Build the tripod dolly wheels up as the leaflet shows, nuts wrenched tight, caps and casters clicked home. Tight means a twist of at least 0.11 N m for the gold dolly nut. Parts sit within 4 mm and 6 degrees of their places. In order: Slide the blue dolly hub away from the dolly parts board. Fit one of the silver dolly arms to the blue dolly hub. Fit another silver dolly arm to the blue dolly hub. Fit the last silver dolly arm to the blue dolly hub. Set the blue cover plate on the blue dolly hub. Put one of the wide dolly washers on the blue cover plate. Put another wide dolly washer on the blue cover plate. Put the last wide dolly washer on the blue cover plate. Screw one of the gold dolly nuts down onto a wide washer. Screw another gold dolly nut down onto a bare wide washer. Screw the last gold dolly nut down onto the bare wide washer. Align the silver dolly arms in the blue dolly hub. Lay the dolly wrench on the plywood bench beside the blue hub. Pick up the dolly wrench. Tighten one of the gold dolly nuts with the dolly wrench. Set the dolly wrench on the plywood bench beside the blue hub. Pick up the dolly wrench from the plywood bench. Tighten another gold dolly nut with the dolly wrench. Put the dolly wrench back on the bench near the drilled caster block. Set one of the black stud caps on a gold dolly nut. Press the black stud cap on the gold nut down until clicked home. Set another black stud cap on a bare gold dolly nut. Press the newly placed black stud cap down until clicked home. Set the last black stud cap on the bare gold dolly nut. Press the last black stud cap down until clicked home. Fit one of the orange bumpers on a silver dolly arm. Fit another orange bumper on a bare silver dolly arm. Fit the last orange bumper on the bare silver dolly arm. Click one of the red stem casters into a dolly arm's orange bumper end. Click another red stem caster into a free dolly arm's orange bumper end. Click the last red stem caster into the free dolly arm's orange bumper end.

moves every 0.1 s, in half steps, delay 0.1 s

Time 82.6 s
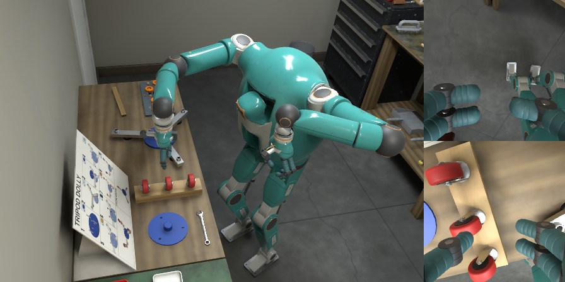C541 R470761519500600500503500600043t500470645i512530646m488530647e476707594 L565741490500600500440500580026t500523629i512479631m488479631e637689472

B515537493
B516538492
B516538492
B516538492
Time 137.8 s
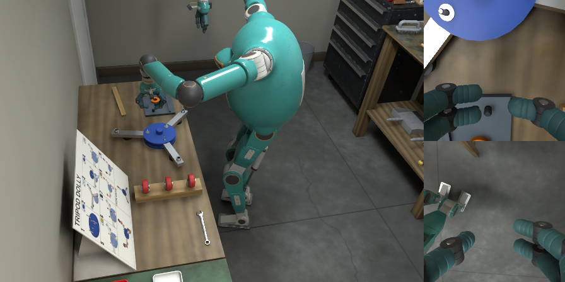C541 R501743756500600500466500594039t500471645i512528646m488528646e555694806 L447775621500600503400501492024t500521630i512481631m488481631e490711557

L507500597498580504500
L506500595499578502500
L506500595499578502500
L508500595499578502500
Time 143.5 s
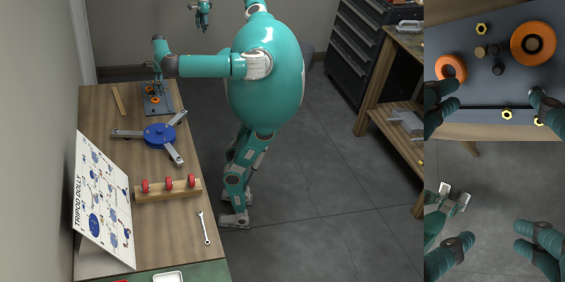C541 R501743756500600500466500594039t500471645i512528646m488528646e555694806 L450784669500597475501525597073t500545646i512456646m488456647e470717614

L507504475
L507502475t500499500
L506502476t500499500
L505502485
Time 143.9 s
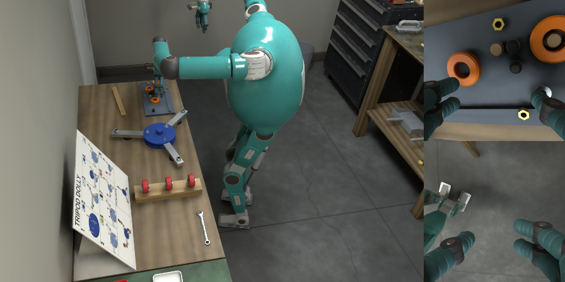C541 R501743756500600500466500594039t500471645i512528646m488528646e555694806 L451784664500597475501525597074t500546645i512456646m488456647e470717608

hold
hold
Lt500499501
hold
L500494500
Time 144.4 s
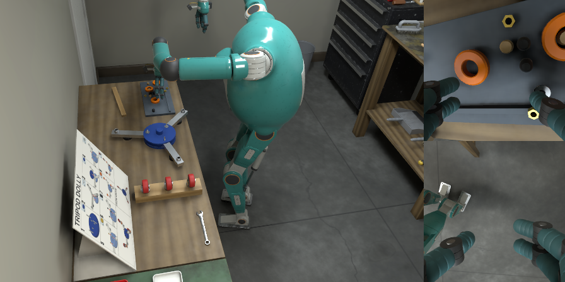C541 R501743756500600500466500594039t500471645i512528646m488528646e555694806 L452784663500597475501525597073t500545645i512456646m488456647e470717607

L500486500
L498480499
L500480500
L500488500
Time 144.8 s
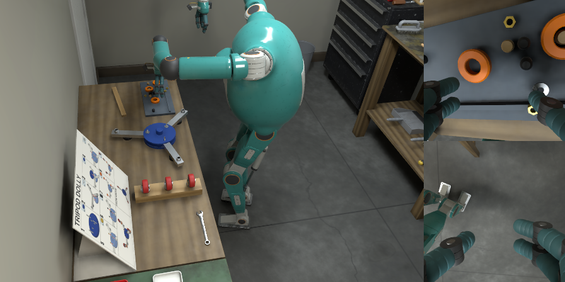C541 R501743756500600500466500594039t500471645i512528646m488528646e555694806 L452782662500597475501525597072t500545646i512456646m488456647e470715606

hold
hold
Lt500498496i500504496m500503496
Lt500493491i500512484m500512484
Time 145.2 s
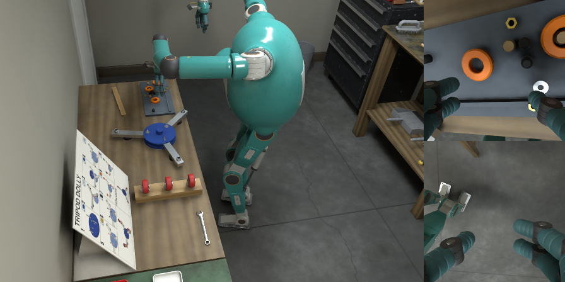C541 R501743756500600500466500594039t500471645i512528646m488528646e555694806 L452780662500597474501526597072t500545646i512456646m488456647e470714606

Lt500489486i500512485m500512485
Lt500489487i500510489m500510489
Lt500492492i500510496m500510496
Li500510499m500510499
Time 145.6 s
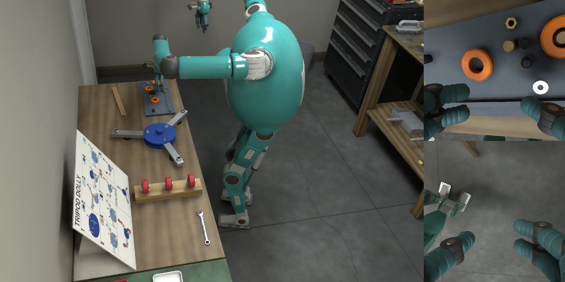C541 R501743756500600500466500594039t500471645i512528646m488528646e555694806 L452780662500597474501526597045t500532632i512470631m488470631e470714606

Lt500497499i500505500m500506500
Lt500496500i500504500m500504500
Lt500494500
Li500501499m500501499
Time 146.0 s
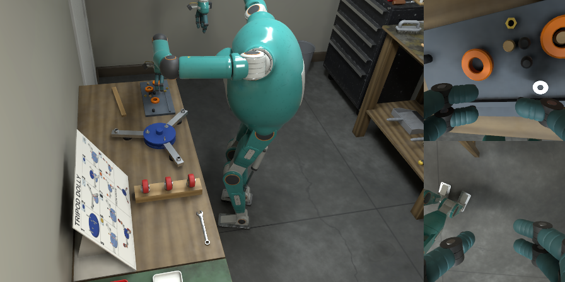C541 R501743756500600500466500594039t500471645i512528646m488528646e555694806 L452780662500597474501526597032t500527630i512478631m488478631e470714606

Lt500498500i500501500m500501500
Li500501500
Lt500498499i500503499m500503499
Lt500499500i500501500m500501500
Lt500499500i500499500m500499500
hold
L499500502t500499500m500499500
L497504512508498501500
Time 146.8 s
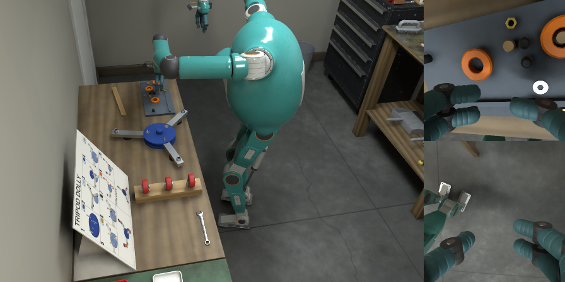C541 R501743756500600500466500594039t500471645i512528646m488528646e555694806 L452780662500597474501526597027t500523629i512479630m488479630e470714606

L496510524517494501500
L493516534523490502500
L493520541528488501500
L495522537526490501500
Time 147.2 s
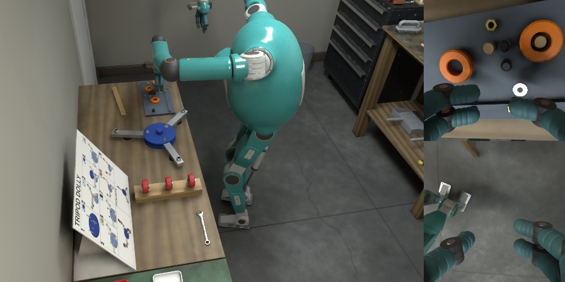C541 R501743756500600500466500594039t500471645i512528646m488528646e555694806 L451783669500599487496513599026t500522629i512479630m488479630e471717605

L495520526520492500500
L498512514511496500500
L499504506
L499500502502500501500
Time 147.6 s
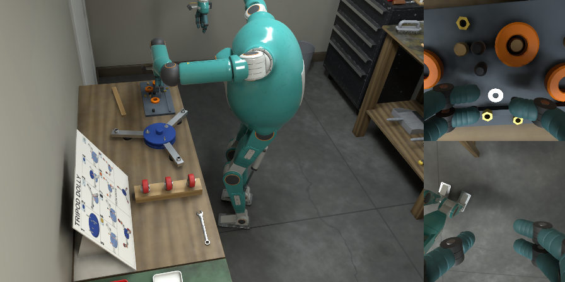C541 R501743756500600500466500594039t500471645i512528646m488528646e555694806 L450786674500600499491501600026t500522629i512479630m488479630e471721604

hold
hold
L501504498500498500500
L501510498500496500500
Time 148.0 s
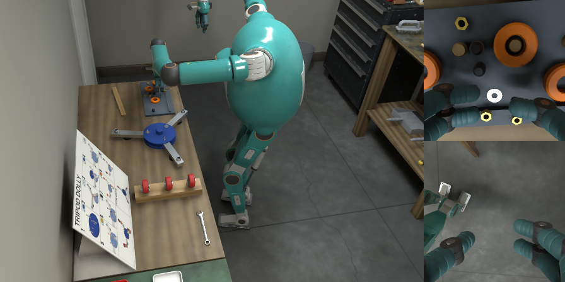C541 R501743756500600500466500594039t500471645i512528646m488528646e555694806 L450786674500600500491500600026t500522629i512479630m488479630e471721604

L501512498500496500500
L500512500500496500500
L500512500500496500500
L500512500
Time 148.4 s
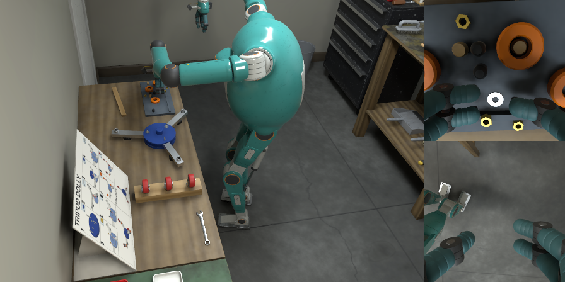C541 R501743756500600500466500594039t500471645i512528646m488528646e555694806 L450789674500600500488500599026t500522629i512479630m488479630e471722603

L500512500
L500512500
L500512500
L500512500
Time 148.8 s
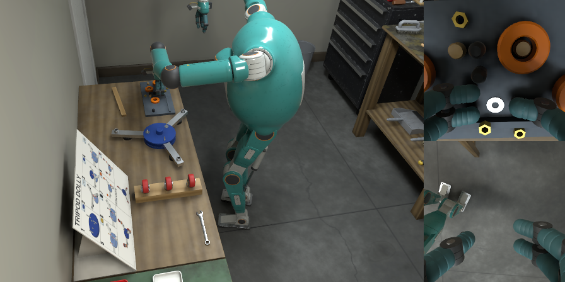C541 R501743756500600500466500594039t500471645i512528646m488528646e555694806 L450791674500600500487500599026t500522629i512479630m488479630e471724604

L500512500
L500500500
Li500500501m500500501
Lt500501501
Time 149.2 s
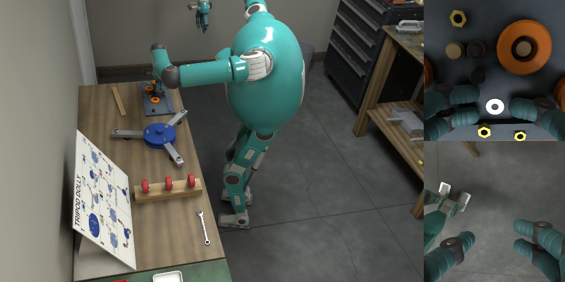C541 R501743756500600500466500594039t500471645i512528646m488528646e555694806 L450792674500600500487500599026t500522629i512479630m488479630e472724604

hold
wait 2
Lt500494500i500506500m500506500
Lt500498500i500502500m500502500
Lt500498499i500502499m500502499
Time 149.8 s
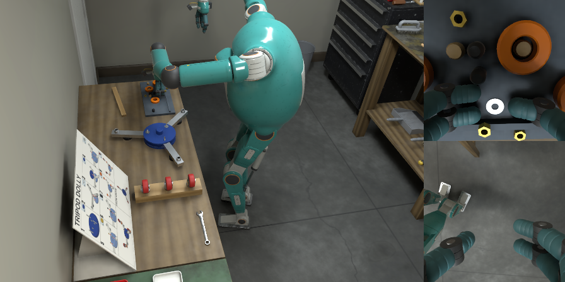C541 R501743756500600500466500594039t500471645i512528646m488528646e555694806 L450792674500600500487500599021t500520629i512481631m488482631e471724604

Lt500498499i500502499m500502499
L501502498
hold
Lt500498500m500502500
L500502500i500501500
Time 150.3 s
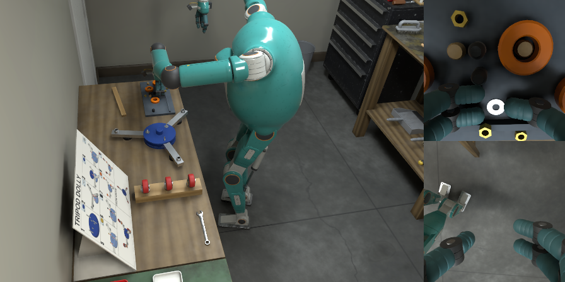C541 R501743756500600500466500594039t500471645i512528646m488528646e555694806 L450792673500600500487500599017t500517628i512484630m488484630e472724603

Li500502500
Lt500498500m500501500
L500504500i500502500m500501500
Lm500502500
L500502500t500499500
Lt500498500i500501500
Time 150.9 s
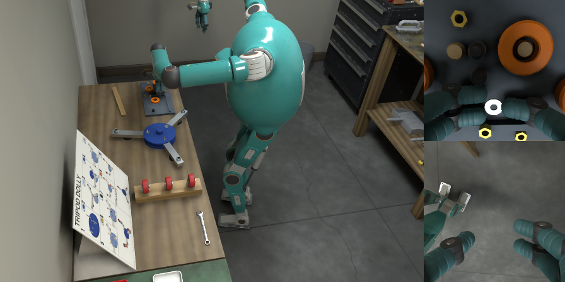C541 R501743756500600500466500594039t500471645i512528646m488528646e555694806 L450792673500600500487500599012t500515628i512486629m488486630e472724603

hold
Li500501500
hold
L500498500
L500494500t500498499i500501500m500503499
L500486500
L500474500m500504499
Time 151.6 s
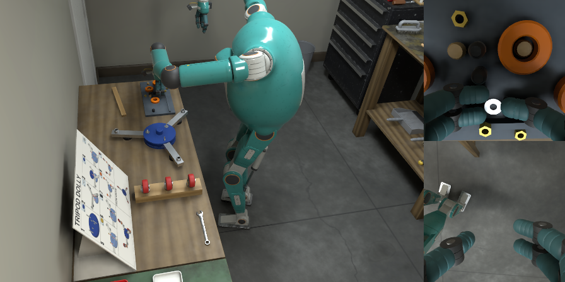C541 R500743756500600500466500594039t500471645i512528646m488528646e555694806 L450791673500600500487500599011t500514629i512487629m488485630e471724603

L500472500t500498499
L500484500
L500496500i500501500
Lt500497499
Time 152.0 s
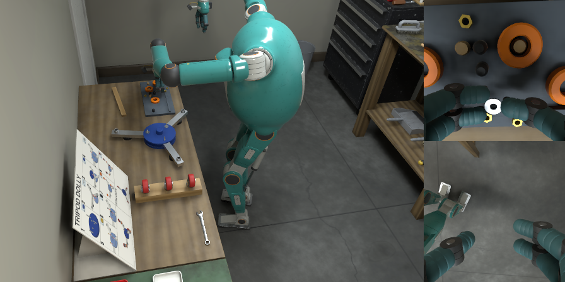C541 R501743756500600500466500594039t500471645i512528646m488528646e555694806 L450787673500600500487500599011t500514629i512488629m488485631e471721603

hold
L500494500
L498480499
L499460493
L503442473500504500500m500505498
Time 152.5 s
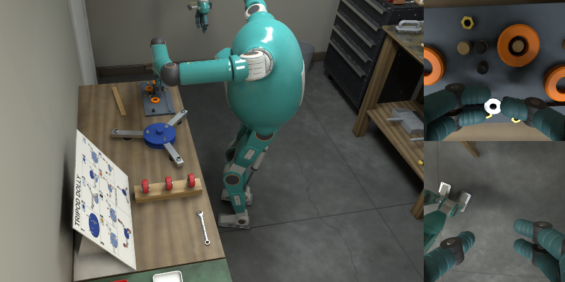C541 R501743756500600500466500594039t500471645i512528646m488528646e555694806 L450784673500600500487500599010t500514629i512489629m488485631e471720603

L508440449500508500500
L512460420500512500500
L513484401499514497500
L514496395499514497500
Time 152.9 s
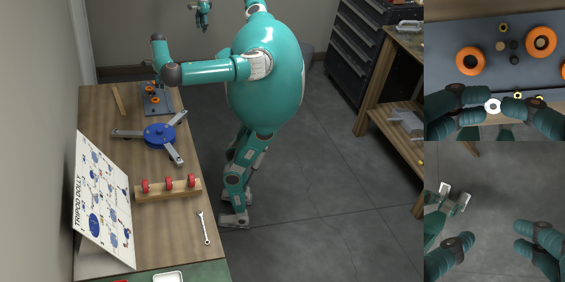C541 R501743756500600500466500594039t500471645i512528646m488528646e555694806 L452774660499600500494500600010t500514629i512489629m488485631e472714592

L514500395500514500500
L516502395500514500500
L516500395498514499500
L514500395498516499500
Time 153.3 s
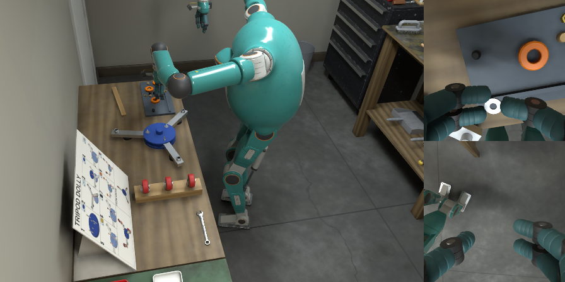C541 R501743756500600500466500594039t500471645i512528646m488528646e555694806 L455774637499600500504500600010t500514629i512489629m488485631e481712571

L514502395498516499500
L514502395498514499500
L514500395498514499500
L514500395500514500500
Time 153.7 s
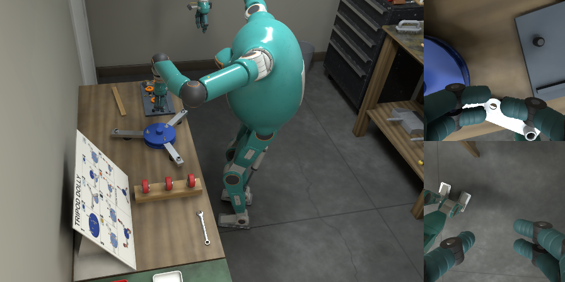C541 R501743756500600500466500594039t500471645i512528646m488528646e555694806 L458774614499600499515501599010t500514629i512489629m488485631e494709553

L514500395500514500500e577464445
L516500395498516499500e578460452
L515504397498516499500
L514510405500514500500
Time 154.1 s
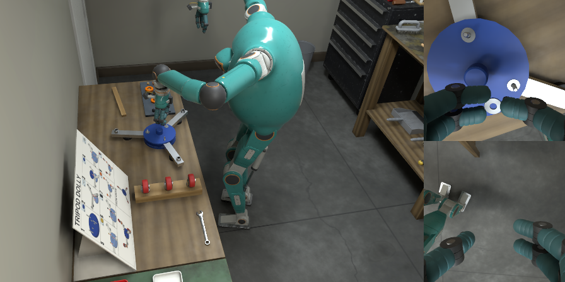C541 R501743756500600500466500594039t500471645i512528646m488528646e555694806 L462774592499600498527502596010t500514629i512489629m488485631e510701541

L510518419500510500500
L507526450500506500500i500501500m500506497
L503528477
L501518494
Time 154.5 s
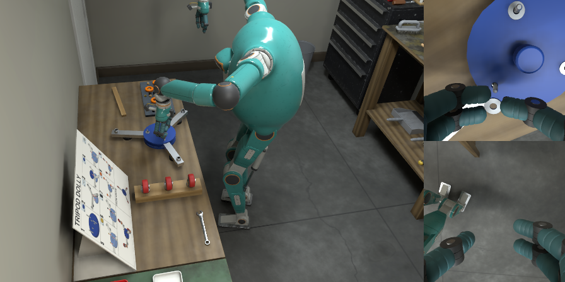C541 R501743756500600500466500594039t500471645i512528646m488528646e555694806 L464778577499600498533502594010t500514629i512489629m488485631e521697536

hold
hold
L498504504
L495508506500502500500
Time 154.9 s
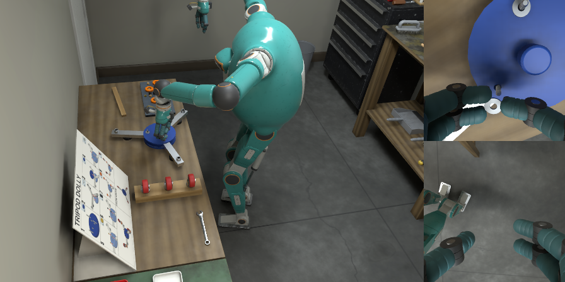C541 R501743756500600500466500594039t500471645i512528646m488528646e555694806 L464779577499600498533502594010t500514629i512490629m488486631e521698536

L494512508
L495510506
L496506505
hold
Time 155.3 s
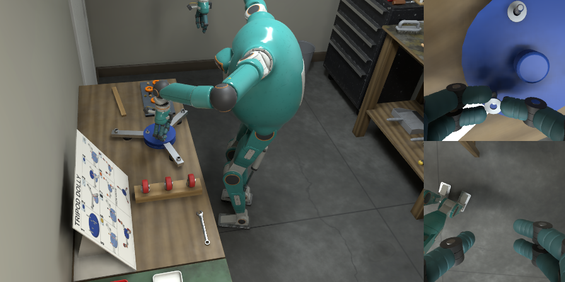C541 R501743756500600500466500594039t500471645i512528646m488528646e555694806 L463782578499600498534502594010t500514629i512490629m488486631e519700537

L500500500
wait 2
L500504500
L500510500
L500512500
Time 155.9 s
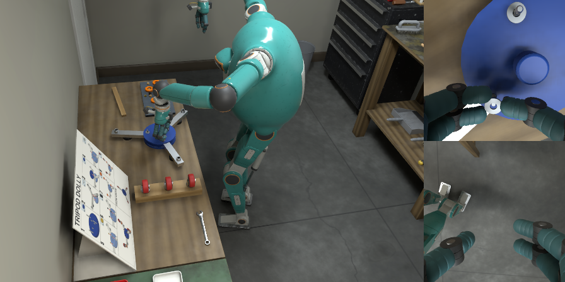C541 R501743756500600500466500594039t500471645i512528646m488528646e555694806 L463782578499600498534502594010t500514629i512490629m488486631e519700537

L500512500
L500512500
L500512500
L500512500
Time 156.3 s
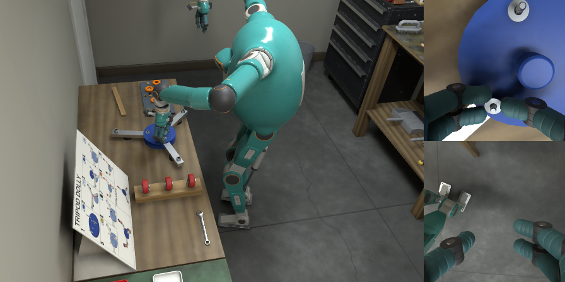C541 R501743756500600500466500594039t500471645i512528646m488528646e555694806 L463785578499600498534502594010t500514629i512490629m488486631e518701537

L500512500
L500508500
L500500500
hold
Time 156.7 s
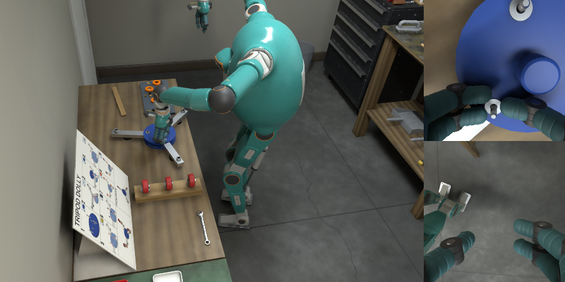C541 R501743756500600500466500594039t500471645i512528646m488528646e555694806 L463786578499600498534502594009t500514629i512490629m488486631e518702537

hold
hold
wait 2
Lt500498500m500504498
Lt500499500m500501499
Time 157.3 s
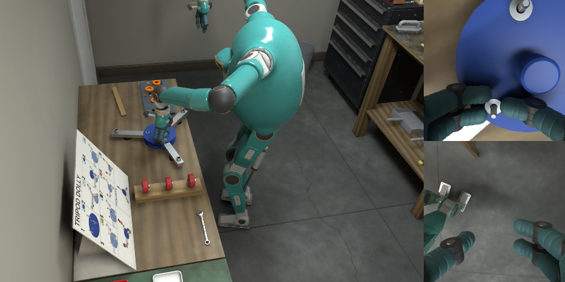C541 R501743756500600500466500594039t500471645i512528646m488528646e555694806 L463786578499600498534502594009t500514629i512490629m488486631e518702537

Lt500501500i500499500m500499500
Lt500503500i500498500m500498500
Lt500504500i500496500m500496500
Lt500505500i500495500m500495500
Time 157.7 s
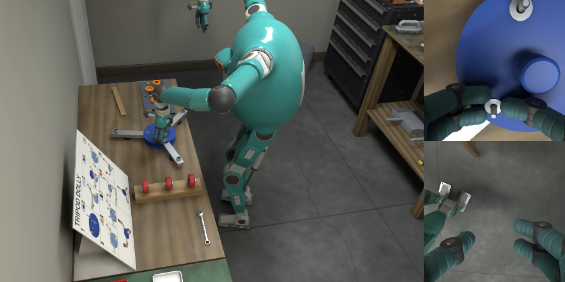C541 R501743756500600500466500594039t500471645i512528646m488528646e555694806 L463786578499600498534502594011t500515629i512489629m488486631e518702537

Lt500506500i500494501
Lt500505500i500495501
Lt500504500i500496501
Lt500502501
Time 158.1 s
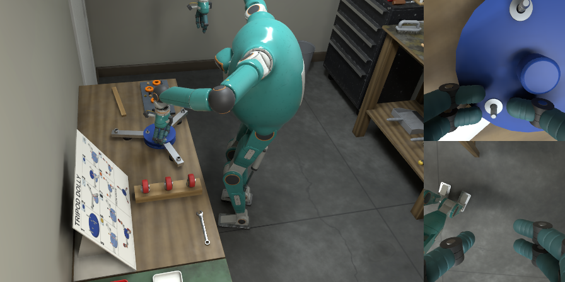C541 R501743756500600500466500594039t500471645i512528646m488528646e555694806 L463786578499600498534502594022t500521629i512483630m488481631e518702537

L500496500t500500501
L500484500t500499500
L501468503t500498500
L500452509499498502500
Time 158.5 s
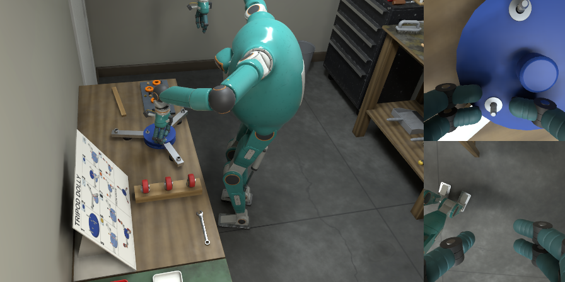C541 R501743756500600500466500594039t500471645i512528646m488528646e555694806 L463785578499600498534502594024t500522630i512481630m488481631e518701537

L498446523499492502500
L497460560500484500500
L496482592501476498500
L493494609501470498500
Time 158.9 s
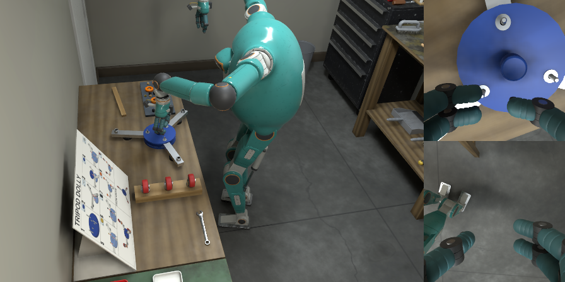C541 R501743756500600500466500594039t500471645i512528646m488528646e555694806 L463775585498600498528502596023t500520629i512481630m488481631e517699538

L493498609500470500500
L495500609500470500500e421528555
L495500609500470500500
L495500609500470500500
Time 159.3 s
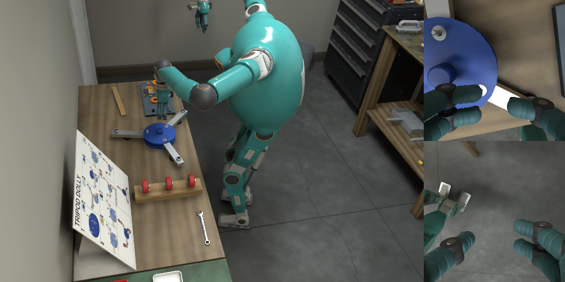C541 R501743756500600500466500594039t500471645i512528646m488528646e555694806 L461775608499600498506502600023t500520629i512481630m488481631e501707547

L495500609500470500500
L495500609500470500500
L495500609502468501500
L497500610502468501500
